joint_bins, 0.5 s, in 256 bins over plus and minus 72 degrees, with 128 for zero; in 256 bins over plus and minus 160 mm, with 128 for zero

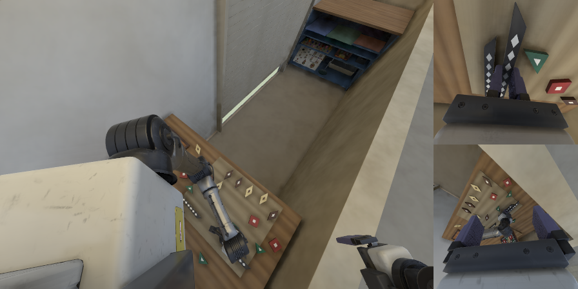R joints 84 29 -79 107 88 -99 78, 480 -81 1244, 0 0 -100, 0 -100 0, 94. L joints 11 12 -72 104 14 -96 22, 225 -30 866, 0 0 -100, 77 63 0, 16. Torso joints 537. Base. Camera 171 63 1667, 8 46 -88, 99 -16 0

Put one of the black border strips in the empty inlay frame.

128 128 128 128 128 128 128 255 119 150 125 154 125 127 132 0 129 128 128 128
